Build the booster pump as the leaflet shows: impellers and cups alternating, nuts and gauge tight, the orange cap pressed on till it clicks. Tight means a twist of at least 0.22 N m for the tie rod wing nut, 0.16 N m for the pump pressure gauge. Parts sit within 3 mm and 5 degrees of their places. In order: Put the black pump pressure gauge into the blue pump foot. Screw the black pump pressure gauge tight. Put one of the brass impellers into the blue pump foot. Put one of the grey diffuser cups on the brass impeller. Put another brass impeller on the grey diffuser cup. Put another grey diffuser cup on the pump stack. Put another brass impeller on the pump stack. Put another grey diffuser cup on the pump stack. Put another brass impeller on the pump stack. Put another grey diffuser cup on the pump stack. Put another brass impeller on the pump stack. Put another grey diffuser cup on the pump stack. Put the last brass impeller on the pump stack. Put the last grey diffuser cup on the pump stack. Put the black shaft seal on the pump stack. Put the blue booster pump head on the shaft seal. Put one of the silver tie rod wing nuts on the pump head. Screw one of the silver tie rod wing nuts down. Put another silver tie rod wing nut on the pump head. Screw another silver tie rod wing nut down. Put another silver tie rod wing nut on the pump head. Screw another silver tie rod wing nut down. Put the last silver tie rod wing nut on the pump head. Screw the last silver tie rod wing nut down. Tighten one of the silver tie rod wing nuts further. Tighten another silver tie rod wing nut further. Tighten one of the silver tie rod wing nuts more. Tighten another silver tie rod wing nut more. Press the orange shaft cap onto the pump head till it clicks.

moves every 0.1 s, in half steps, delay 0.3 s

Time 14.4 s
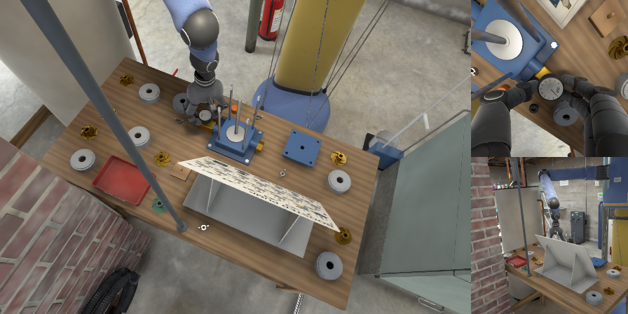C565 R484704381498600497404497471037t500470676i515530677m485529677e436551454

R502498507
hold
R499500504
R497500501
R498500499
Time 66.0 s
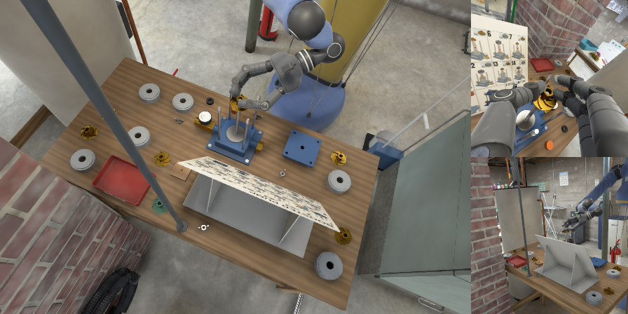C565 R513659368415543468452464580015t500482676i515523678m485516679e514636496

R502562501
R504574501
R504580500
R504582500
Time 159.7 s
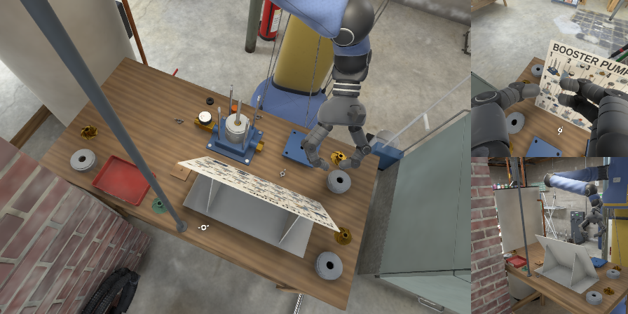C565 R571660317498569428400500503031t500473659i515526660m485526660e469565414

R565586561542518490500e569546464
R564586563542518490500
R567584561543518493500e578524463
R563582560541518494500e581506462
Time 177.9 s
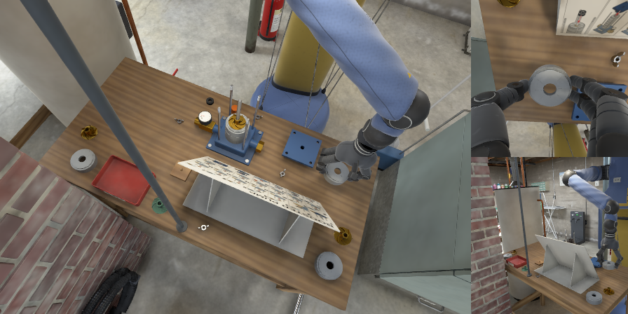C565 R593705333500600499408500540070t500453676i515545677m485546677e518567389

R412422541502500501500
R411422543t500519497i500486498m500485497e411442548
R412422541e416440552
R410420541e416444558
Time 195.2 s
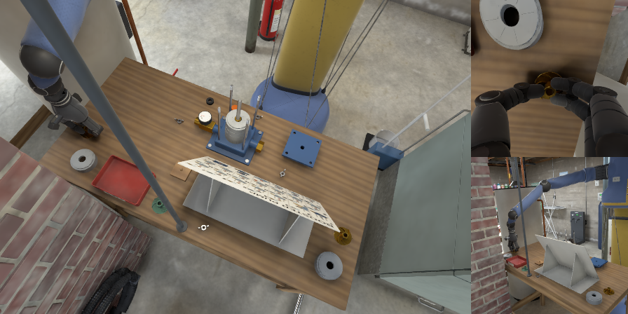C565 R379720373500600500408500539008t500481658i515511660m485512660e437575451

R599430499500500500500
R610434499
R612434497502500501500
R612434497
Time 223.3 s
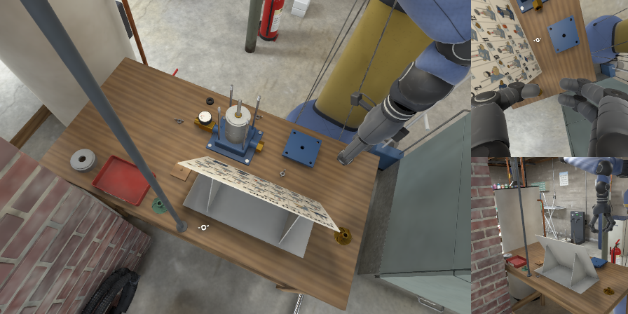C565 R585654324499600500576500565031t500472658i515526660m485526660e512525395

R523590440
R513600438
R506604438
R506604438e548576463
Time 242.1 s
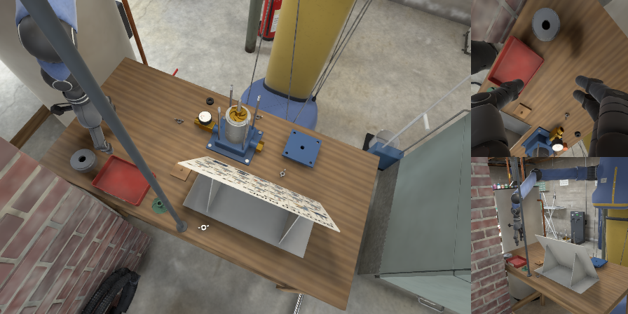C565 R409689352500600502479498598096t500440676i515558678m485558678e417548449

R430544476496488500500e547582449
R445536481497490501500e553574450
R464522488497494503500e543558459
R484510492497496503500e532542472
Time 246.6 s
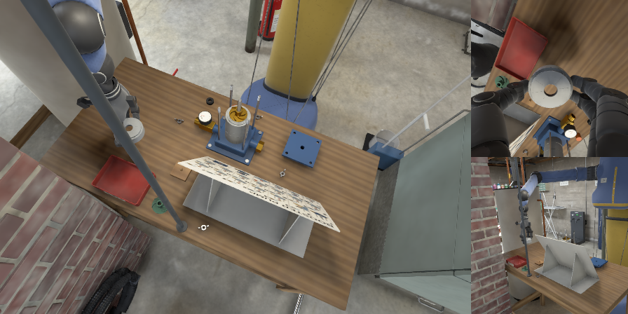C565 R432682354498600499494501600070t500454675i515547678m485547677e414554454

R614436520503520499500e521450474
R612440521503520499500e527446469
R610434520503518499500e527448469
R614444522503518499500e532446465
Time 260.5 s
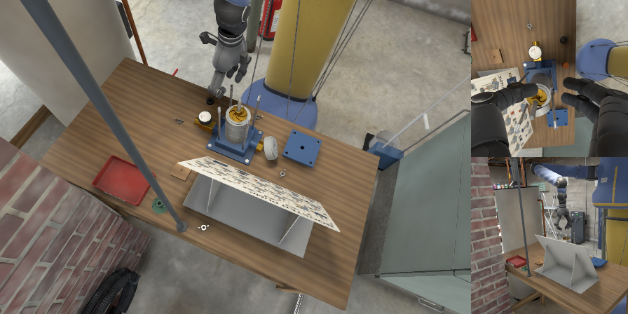C565 R502665384500600503553498585041t500468662i515532663m485531663e424535441

R467596560498522499500t500502499i500499500m500499500e467566541
R469594559498522499500m500503501
R471592555497522501500
R471590555497520501500m500502501e472560545
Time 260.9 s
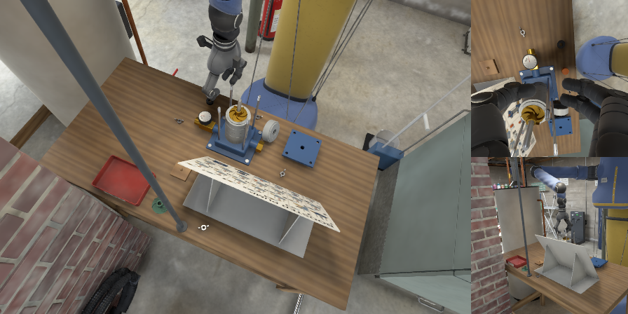C565 R498677391499600502561499579038t500467659i515528659m485528659e420544446

R474584552498520499500i500501500
R477570543498516499500
R483554534497512501500
R490532522497508501500t500500501
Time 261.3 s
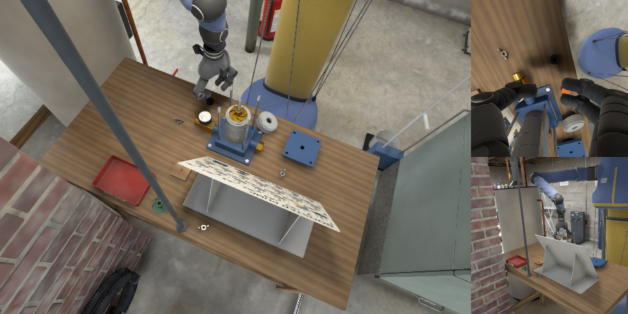C565 R490698403500600501573499568039t500468658i515530660m485530660e414558454

R494520515
R500506506500502500500
hold
hold
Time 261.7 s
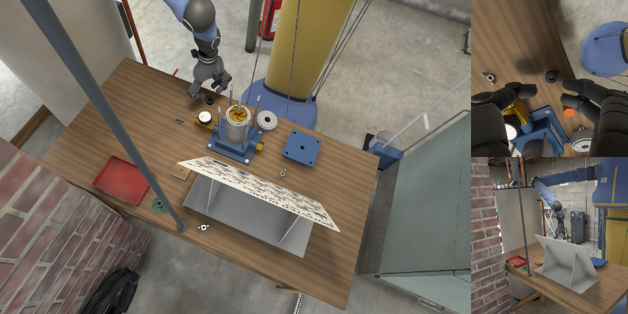C565 R486711410500600500580500561040t500468658i515530660m485531660e411566461

Ri500501500m500501500
R502490501t500494503i500509507m500509507
R506484502500502500500t500490512i500516517m500516517
R519476505499508502500t500477517i500518515m500518514
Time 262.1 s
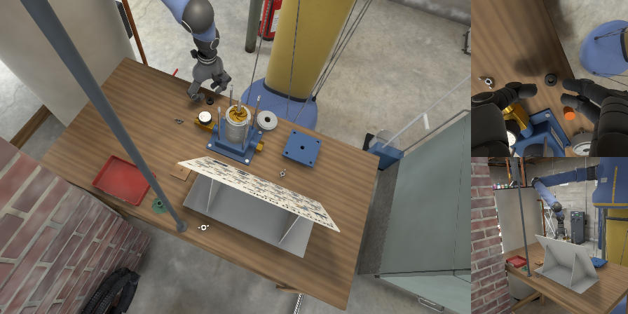C565 R486712411500600500580500560040t500468659i515530660m485531660e410567462

R535472509501516503500t500478513i500519509m500518509e513492477
R557472513502528505500m500512503e525498456
R577476518503538508500e539506436
R595486521505546508500e555516416
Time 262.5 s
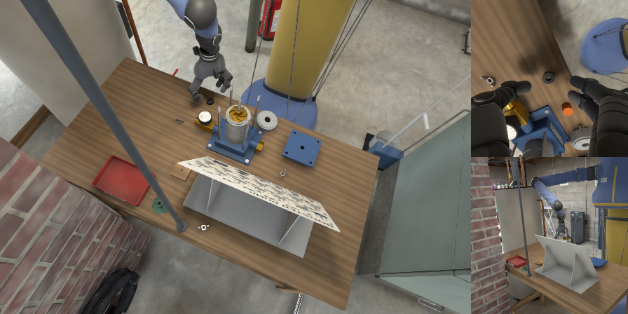C565 R488709412499600500583500556076t500450674i515549676m485549676e410566461

R606494519505550508500e570526405
R606498504505546510500e581530400
R602498485503538510500e585528404
R592498460502526507500e584518414
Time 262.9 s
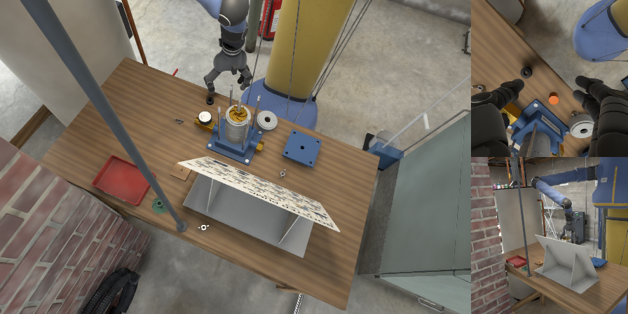C565 R505705416495600504596504528095t500440677i515558678m485558678e419567447

R583498437500516504500e580506423
R575498421502508501500e582472424
R565500413e579464432
R556498421498500499500
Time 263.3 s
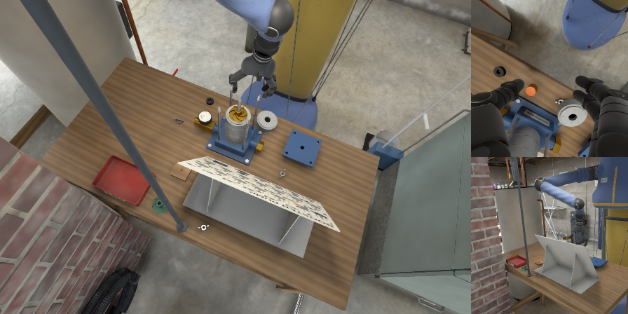C565 R526705410490599507599510504095t500440677i515558678m485558678e438572425

R543498437
R528498459
R518498475
R509498488
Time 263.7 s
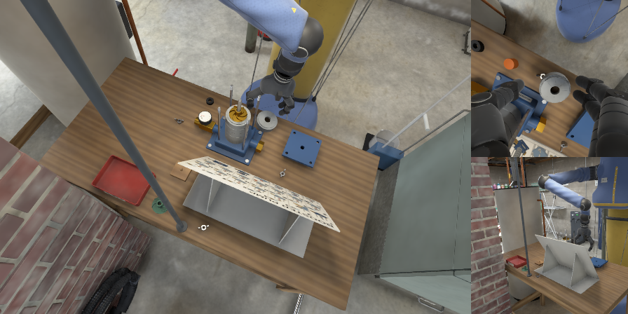C565 R540706392490599508599510501095t500440677i515558678m485558678e456568410

hold
R504498501
hold
hold
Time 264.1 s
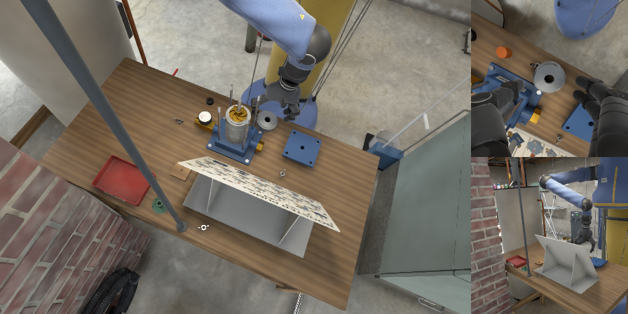C565 R543706387490599508600510501095t500440677i515558678m485558678e460568408

hold
R502502501502500501500
R500506500
R499516502503500503500
R499524502
R499532502
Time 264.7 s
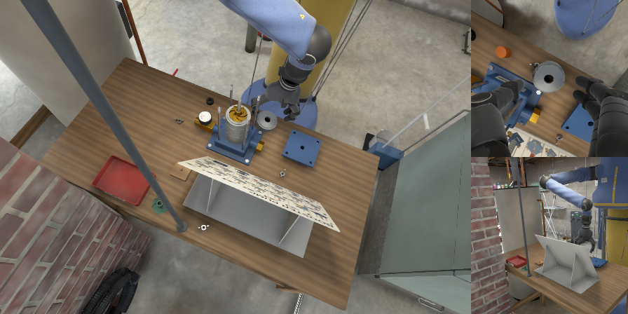C565 R543706387490599508600510501095t500440677i515558678m485558678e461569407

R499536504502502501500e506524500
R498534506
R499526504
R501518503
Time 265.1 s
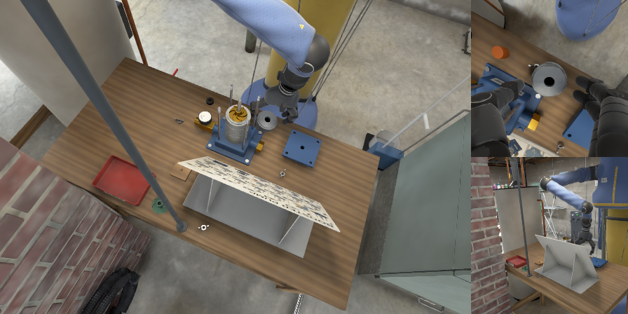C565 R542711387489599509599511502095t500440677i515558678m485558678e462572407

R501510503
hold
hold
hold
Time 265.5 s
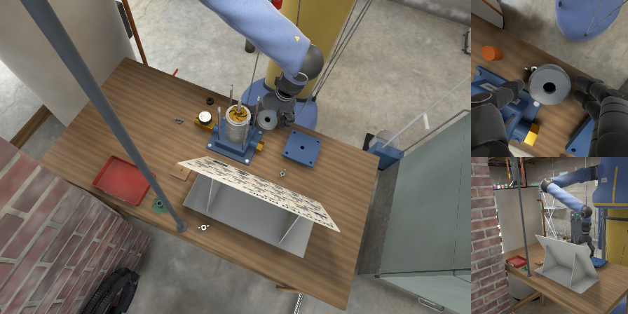C565 R541718388489599511599511501095t500440677i515558678m485558678e463576407

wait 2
R502498501
hold
Rm500500501
hold
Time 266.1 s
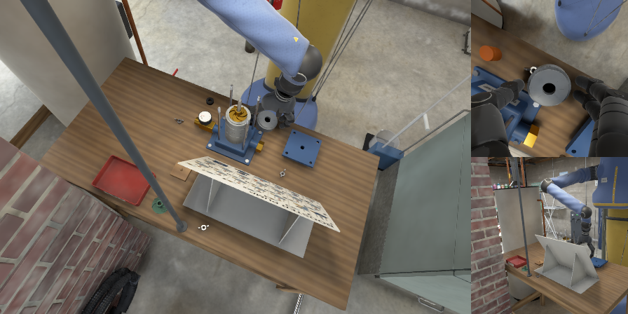C565 R541718388489599510599511501095t500440677i515558678m485559678e463577407

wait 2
Rt500503500i500495501m500497500
Rt500511500i500487499m500489500
Ri500488498
Rt500509498i500494499m500488496
Rt500504499i500497499m500495499
Rt500501500i500497499m500499500
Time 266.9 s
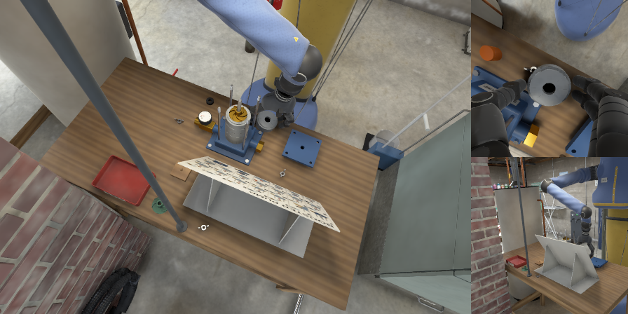C565 R541718388489599510599511501081t500447677i515550677m485553678e463577407

Rt500511499i500489498m500492501
Rt500521497i500483497m500484499
Rt500526495i500480496m500481498
Rt500523496i500482497m500484498
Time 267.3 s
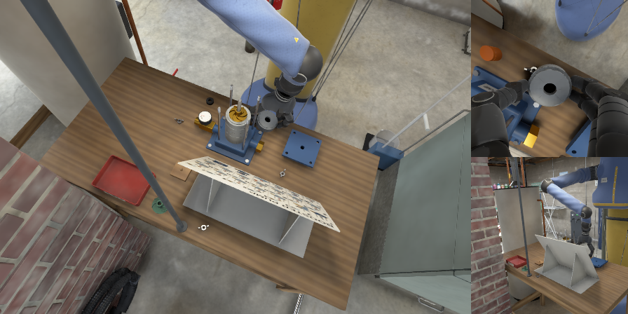C565 R541719388489599510599511501074t500450676i515547676m485547677e463577407

R502496501i500482494m500484497
R502488501t500521497i500483495m500485498
R501476503500498500500t500520497i500484496m500486498
R500456504500494500500i500485497m500487498
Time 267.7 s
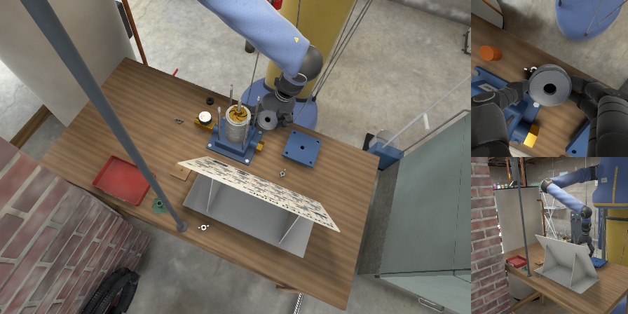C565 R541718388489599510599511501071t500452676i515545676m485545678e463577407

R500436506501488498500t500519497i500486497
R496410511501480496500t500518497m500488498e474430507
R491390514501472496500e468410511
R488378515502464494500i500486497
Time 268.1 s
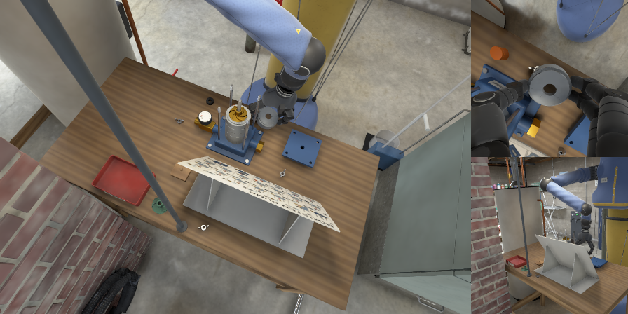C565 R541712389489599510599511504071t500451676i515545674m485545678e462573407

R487374518502458494500
R486372520500456494500e459402534
R485374518501456492500t500517498i500487497m500489498e457402541
R479382509502456494500e455412545
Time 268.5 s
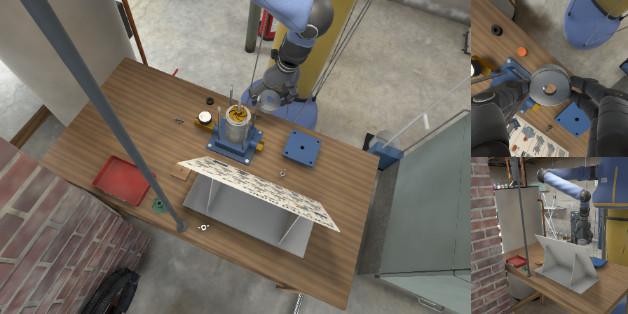C565 R538688391491599508596507527071t500451676i515545674m485545677e455556410

R475398497502456494500e459426546
R464426478502456494500i500487498e463440546
R451448454500456496500e476426542
R443476431498456495500e480440537
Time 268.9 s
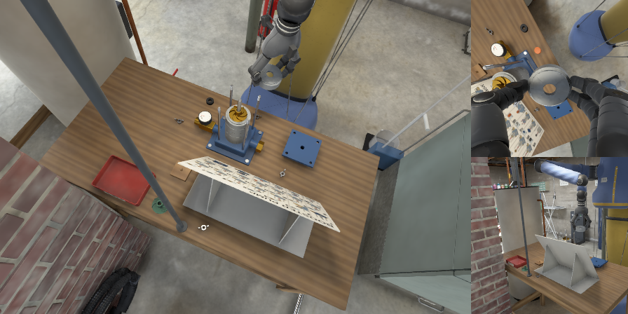C565 R534662394494600504582502558071t500451676i515545674m485545677e446534419

R437494418498458495500e475476531
R441502424500464496500
R451504439497472497500e477522517
R467504458496480499500e481528510
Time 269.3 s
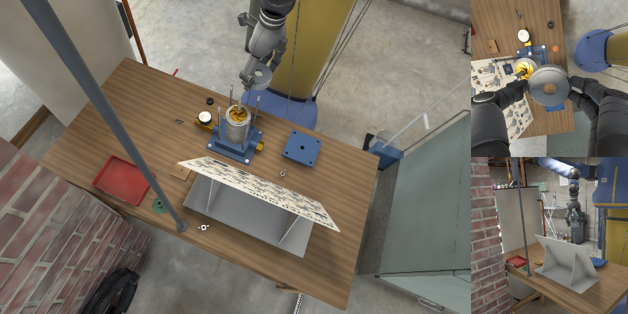C565 R522653382498600502558500582071t500451676i515545674m485545677e440519427

R483500477497488501500e490516505
R495498490497496501500e495506502
hold
hold
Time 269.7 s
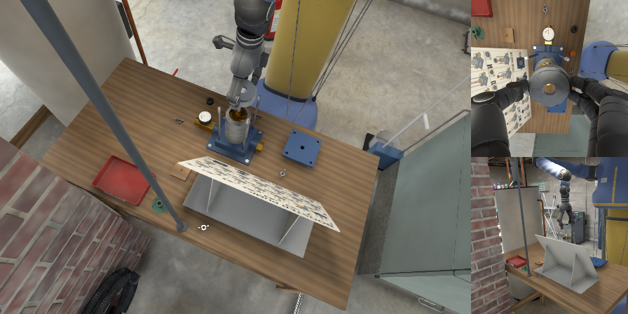C565 R512654370500600501541499591071t500451676i515545674m485545677e436522431

hold
hold
hold
hold
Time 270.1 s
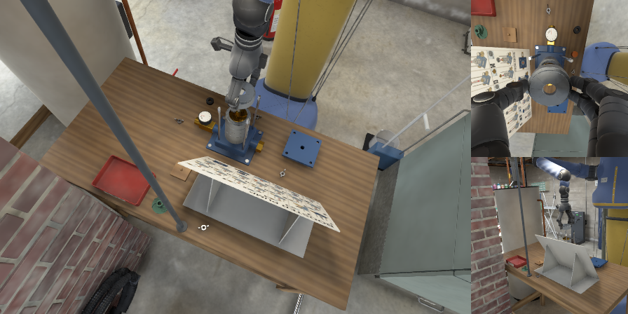C565 R511654369500600500540500592071t500451676i515545674m485545677e436522431

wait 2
R504500501
R504506501499500497500
R504516501500500496500
R501528503500500494500t500516498i500488499
R501546503
R502558501500500496500
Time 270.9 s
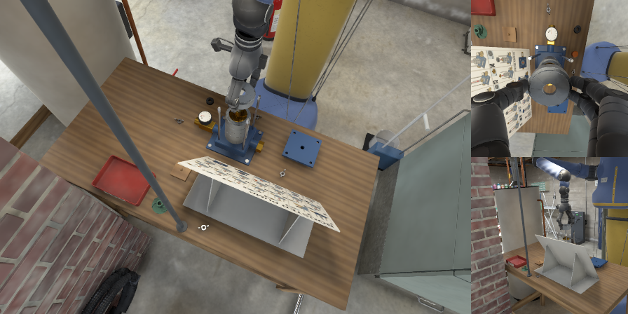C565 R512655369500600500540500592071t500451676i515545674m485545677e435523431

R504556500e498540493
R503550503
R504534501
R502520501
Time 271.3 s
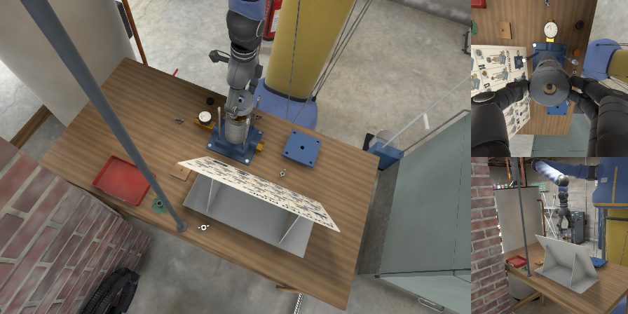C565 R512665369504600500540498592071t500451676i515546675m485546677e433531431

R502506501
hold
hold
R501500503t500517497
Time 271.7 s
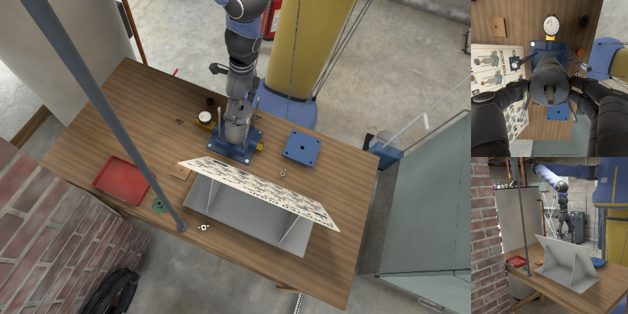C565 R512674369505600500540498592071t500451676i515546675m485546677e434536430

R501504503499500502500
R503508503
R504508501
R502508501
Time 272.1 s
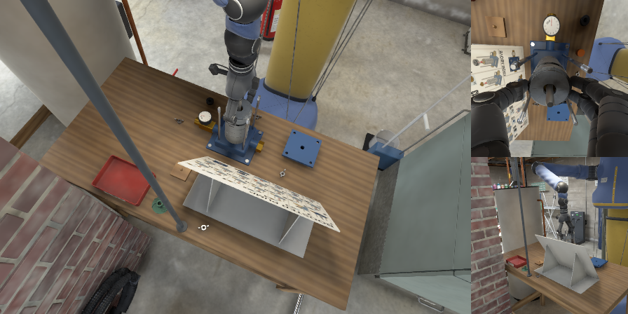C565 R511675369505600500540498592071t500451676i515546675m485546677e434537430

R502506501
R504506501
R504506501
R504496501
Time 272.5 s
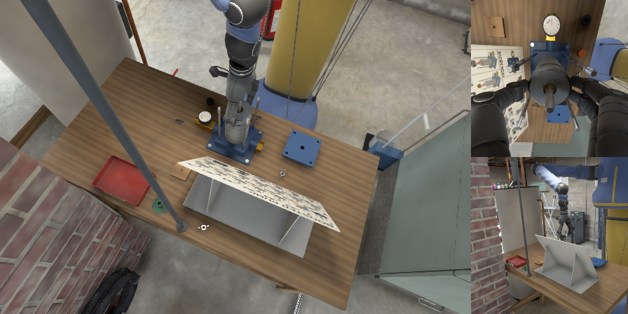C565 R511677369504600500540499592071t500452676i515546675m485546677e434538429

hold
hold
hold
hold
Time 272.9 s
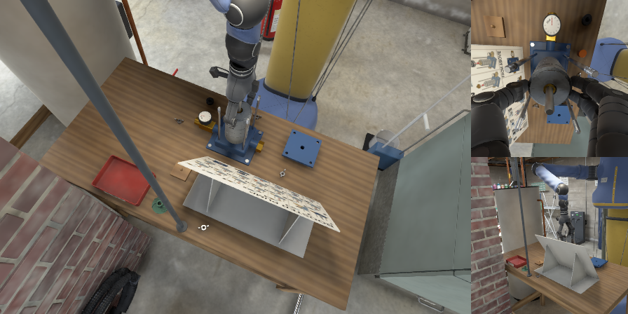C565 R511678369504600499540499592071t500452676i515546675m485546677e434539429

hold
Rt500514498i500488498
Rt500506499i500495499m500495499
Rt500500501i500500501m500500501
Rt500499501i500502503m500502501
Rt500498501i500503503m500503501
Rt500497500i500503502m500504500
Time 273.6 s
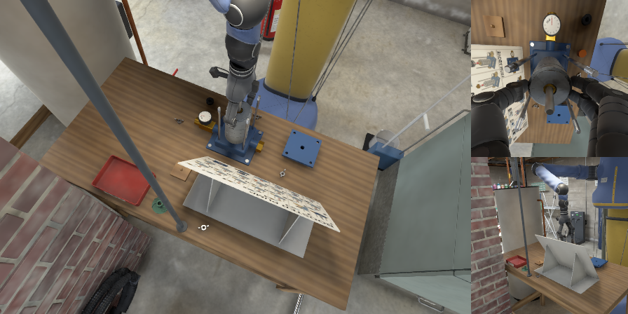C565 R511678369504600500540499592072t500451676i515546675m485546677e434539429

Rt500491500i500509501m500509500
Rt500492500
Rt500495500m500505500
Ri500502500
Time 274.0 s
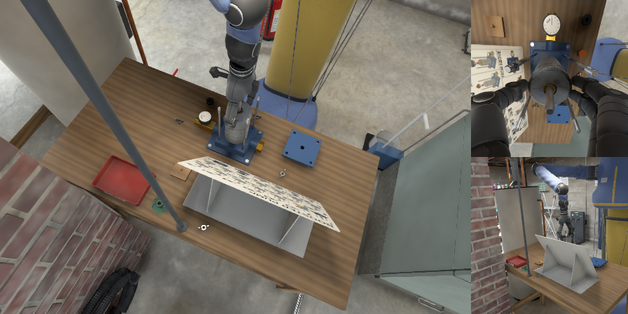C565 R511678369504600500540499592078t500449677i515550678m485549678e434539429

hold
R504494501
R504486501
R502476501
R502470501
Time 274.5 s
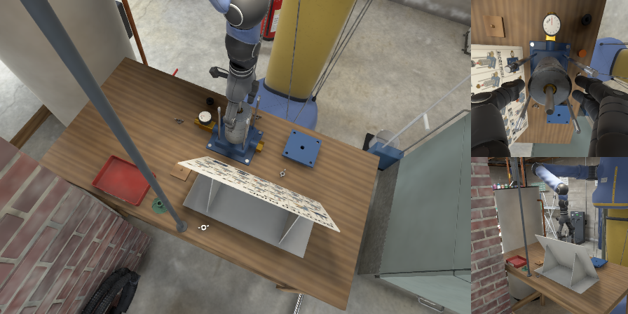C565 R511678369504600500540499592093t500441677i515557678m485557678e434539429

R501472503
R504478501
R504486500
hold
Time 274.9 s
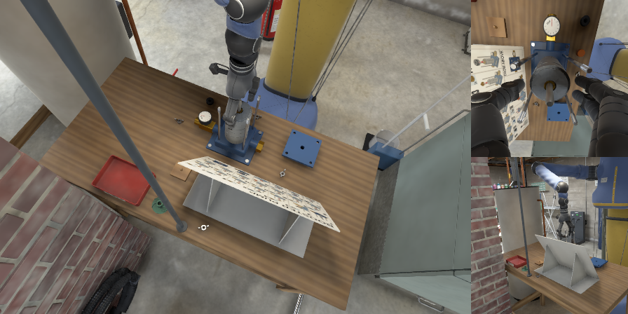C565 R511674369504600500540499592093t500441677i515557678m485557678e434536430

hold
R503490503t500502500i500499500m500498500
R502480505t500510500i500491500m500490500
R496466511501502503500t500512498i500489499m500488497
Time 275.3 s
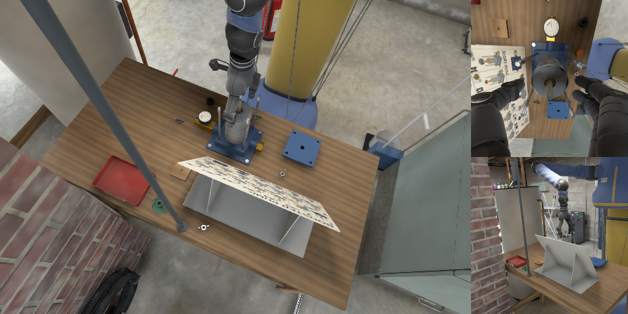C565 R511671369504600500540499592093t500441677i515557678m485557678e433535430

R489454524501506503500t500511494i500488495m500488492
R479450539500510500500t500510489i500488487m500487484e472468541
R471454553500512500500t500511485i500487483m500488485e463472552
R465478564502516501500t500512488i500489488m500491491e458492555
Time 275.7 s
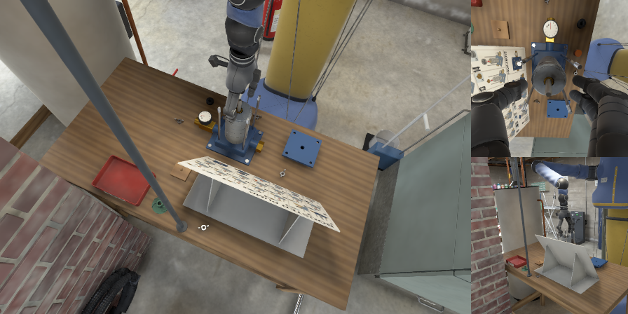C565 R511667370503600500540499591077t500450676i515550678m485548677e433532432

R462508567502518501500i500497494m500497497
R463544565503520503500i500497499m500498500
R467570560503520503500t500500504i500498498m500495498
R469588553501520503500t500492506i500498500m500499500e470560529
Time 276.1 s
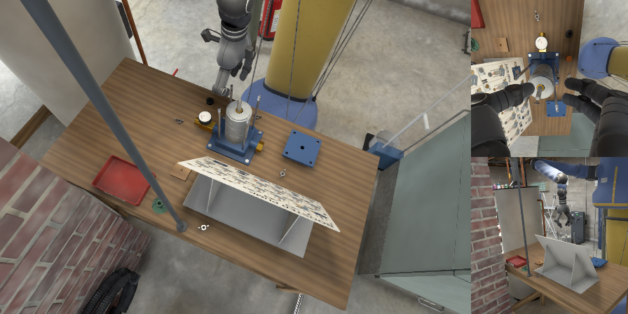C565 R504659381503600499549499587046t500465661i515533662m485532661e425527442

R473600550501520503500t500499499e474564524
R475604548501520503500t500502496e476570523
R475604548499520502500e480576525
R476598547499520502500
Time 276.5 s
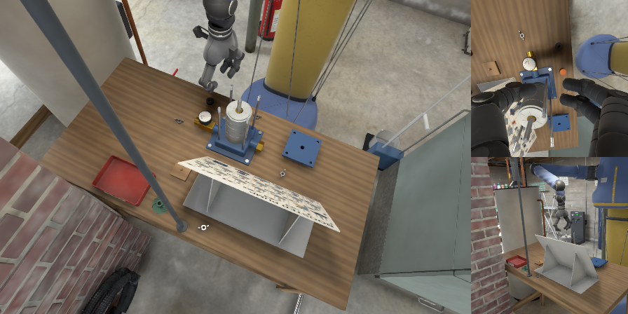C565 R496673394502600500562499579041t500466662i515531659m485529659e418536450

R477594545499518502500
R480578537499514502500e484554526
R485562529500512500500e490542522
R491540518498510499500e491538524
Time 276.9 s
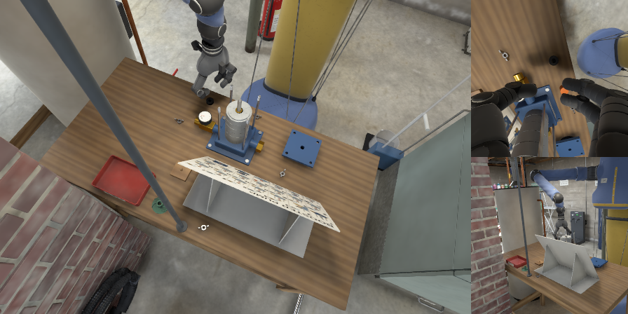C565 R490696404500600501573499568040t500468659i515530660m485530660e414552454

R497524514e491534524
R500508506499502502500e492522516
Re498510506
hold
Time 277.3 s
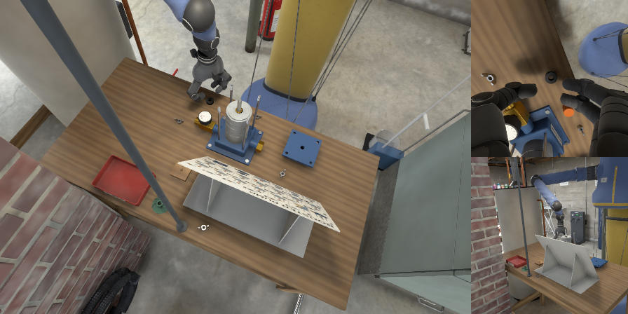C565 R486711410500600501580499561040t500468659i515530660m485530660e412562458

hold
R503504503
R503514503
R504528501
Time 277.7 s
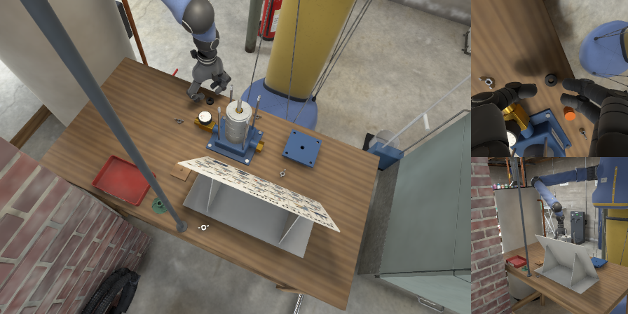C565 R486712411500600501580500560040t500468659i515530660m485530660e411565460

R506538500498500499500
R508544501
R506542502e506526496
R506530502
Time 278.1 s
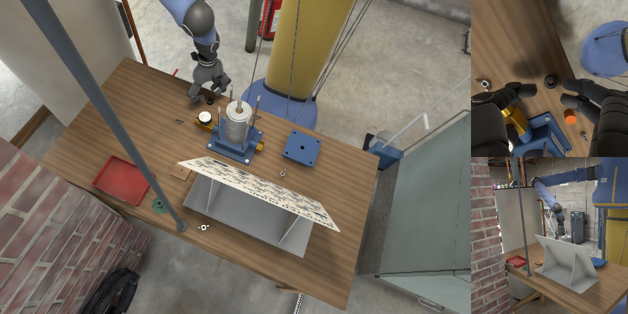C565 R486717411500600501580500560040t500468659i515530660m485530660e412569459

R504518501
R504506501
Ri500501501
hold
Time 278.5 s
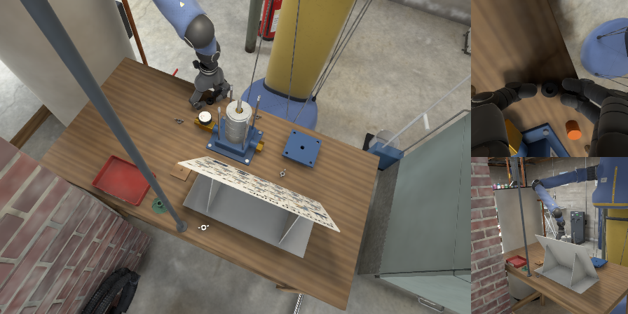C565 R487725411500600500580500560040t500468659i515530660m485530660e413573458

hold
Rt500505501i500496501m500496501
hold
hold
Rt500503501i500496501m500496501
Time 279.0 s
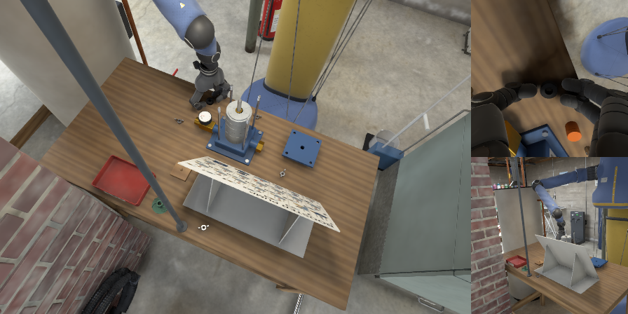C565 R487726411500600500580500560039t500468658i515530659m485530659e413574458

Ri500496501m500496501
Ri500496501m500496501
Rt500503500i500496500m500496500
Rt500504500i500496500m500496500
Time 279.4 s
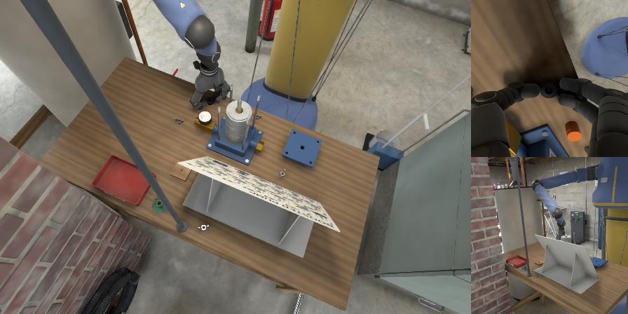C565 R487726411500600500580500560030t500472658i515526659m485525659e413574458

Ri500496501m500496501
Rt500499501i500501501m500496501
Rm500496501
Rt500501500i500500501m500501500
